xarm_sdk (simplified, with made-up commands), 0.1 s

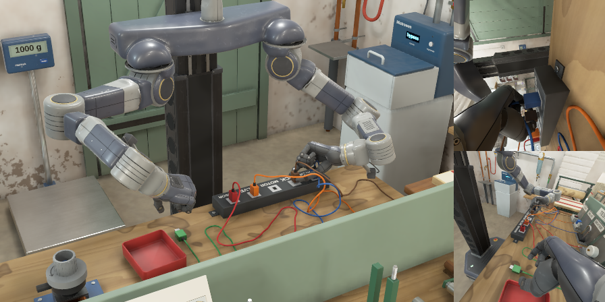R 419 -296 126, -42 2 -91, 1 100 1, 24, tips 15 20 124, 15 74 125, 7 43 74, -10 40 66, -22 39 59. L 340 103 55, -6 -86 -51, 99 1 -14, 7, tips 12 -32 123, 16 -62 127, 7 -45 62, -10 -43 56, -22 -42 51. Base. Camera 1516 -717 900, -78 40 -48, 46 89 0
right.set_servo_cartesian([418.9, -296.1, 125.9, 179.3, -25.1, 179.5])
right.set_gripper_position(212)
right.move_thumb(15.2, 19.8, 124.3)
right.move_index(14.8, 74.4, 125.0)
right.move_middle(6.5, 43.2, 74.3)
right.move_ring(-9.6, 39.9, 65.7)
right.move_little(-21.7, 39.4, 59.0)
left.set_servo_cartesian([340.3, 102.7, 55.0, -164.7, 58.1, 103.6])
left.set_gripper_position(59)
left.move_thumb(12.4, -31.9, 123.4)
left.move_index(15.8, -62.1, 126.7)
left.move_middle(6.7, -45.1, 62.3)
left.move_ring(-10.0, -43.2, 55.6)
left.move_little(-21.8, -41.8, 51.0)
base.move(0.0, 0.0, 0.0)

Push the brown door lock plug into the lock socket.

right.set_servo_cartesian([419.5, -296.0, 125.6, 179.3, -25.1, 179.5])
right.set_gripper_position(210)
right.move_thumb(15.4, 19.7, 124.3)
right.move_index(14.7, 74.4, 125.0)
right.move_middle(6.5, 43.3, 74.4)
right.move_ring(-9.7, 39.8, 65.8)
right.move_little(-21.6, 39.4, 59.1)
left.set_servo_cartesian([341.1, 102.1, 53.7, -164.8, 57.9, 104.0])
left.set_gripper_position(0)
left.move_thumb(18.0, -57.8, 113.5)
left.move_index(21.2, -29.5, 111.4)
left.move_middle(6.6, -45.1, 62.2)
left.move_ring(-10.3, -42.7, 55.7)
left.move_little(-21.2, -41.2, 51.8)
